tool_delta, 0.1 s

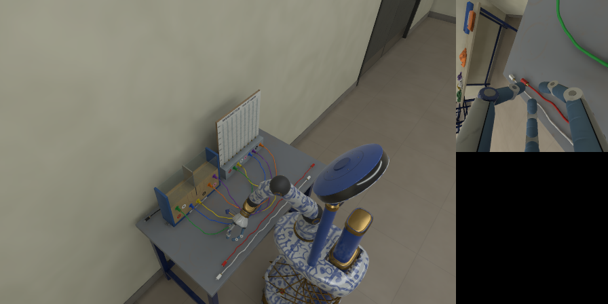R -33 1666 921, -54 67 -52, 51 75 43, 27, tips 0 -21 146, 19 11 146, -18 11 146. Base. Camera 1768, -2 72 69, 100 3 0

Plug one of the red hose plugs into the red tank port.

R467498530492493490501t500500500i500500500m500500500 B500500500
